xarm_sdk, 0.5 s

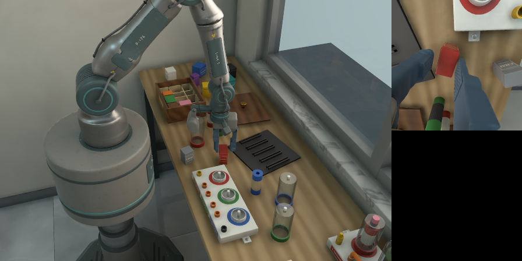R 417 61 64, -1 -1 -100, -99 11 1, 41. Base. Camera 249 -1014 1000, 6 78 -62, 100 -9 -1
arm.set_servo_cartesian([416.6, 61.0, 63.6, 179.3, -0.5, -96.4])
arm.set_gripper_position(386)
base.move(0.0, 0.0, 0.0)

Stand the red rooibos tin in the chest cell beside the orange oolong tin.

arm.set_servo_cartesian([418.3, 60.7, 56.1, 179.9, -0.5, -96.9])
arm.set_gripper_position(8)
base.move(0.2, -0.2, 0.0)
